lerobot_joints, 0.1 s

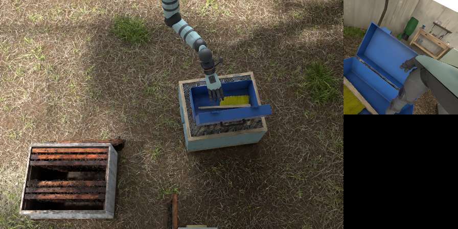R joints -60 1 102 18 -55 4, 291 426 538, 6 20 -98, 77 62 18, 96, tips 15 -13 123, 26 105 124, 5 106 125, -16 106 122, -40 102 103. Torso joints 16. Base. Camera 1127 521 2261, -33 -15 -93, -38 92 -2
{"j1.pos": -60.3, "j2.pos": 0.8, "j3.pos": 101.7, "j4.pos": 18.3, "j5.pos": -54.5, "j6.pos": 3.7, "grip.pos": 100, "thumb_x.pos": 14.9, "thumb_y.pos": -12.5, "thumb_z.pos": 122.8, "index_x.pos": 25.9, "index_y.pos": 105.2, "index_z.pos": 124.3, "middle_x.pos": 5.0, "middle_y.pos": 105.9, "middle_z.pos": 125.3, "ring_x.pos": -16.1, "ring_y.pos": 106.0, "ring_z.pos": 121.5, "little_x.pos": -39.7, "little_y.pos": 101.8, "little_z.pos": 103.3, "t1.pos": 16.4, "forward.pos": 0.0, "left.pos": 0.0, "turn_left.pos": 0.0}

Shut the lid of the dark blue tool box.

{"j1.pos": -57.6, "j2.pos": 2.5, "j3.pos": 100.8, "j4.pos": 8.7, "j5.pos": -50.1, "j6.pos": 3.6, "grip.pos": 100, "thumb_x.pos": 14.6, "thumb_y.pos": -12.6, "thumb_z.pos": 123.0, "index_x.pos": 25.5, "index_y.pos": 105.3, "index_z.pos": 124.2, "middle_x.pos": 5.0, "middle_y.pos": 105.3, "middle_z.pos": 125.3, "ring_x.pos": -16.6, "ring_y.pos": 106.1, "ring_z.pos": 121.5, "little_x.pos": -39.4, "little_y.pos": 101.9, "little_z.pos": 103.3, "t1.pos": 16.4, "forward.pos": 0.1, "left.pos": 0.1, "turn_left.pos": 0.0}
